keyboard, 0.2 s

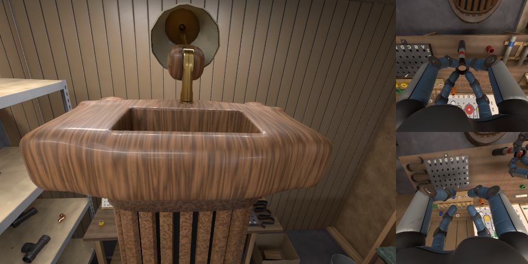R 271 768 1050, 0 100 0, -70 0 71, 46, tips 0 -33 179, 32 0 179, 0 32 179, -32 0 179. L 67 902 947, 0 100 -1, -65 0 -76, 31, tips 0 26 179, 25 0 178, 0 -24 178, -25 0 178. Base. Camera 1127, 2 39 92, 100 -5 0

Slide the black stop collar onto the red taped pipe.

L> d1 f3 s4 x14
